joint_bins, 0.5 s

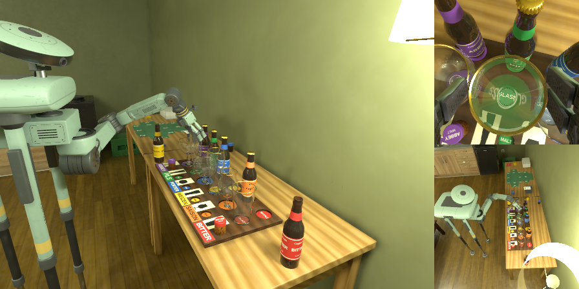R joints -81 95 63 110 102 93 -50, 726 249 224, 50 22 -84, 40 -92 0, 87. Torso joints 594. Base. Camera 446 -971 602, 29 90 -33, 95 -30 2

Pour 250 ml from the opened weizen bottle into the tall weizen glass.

132 135 109 118 116 143 134 184 128 128 128 128
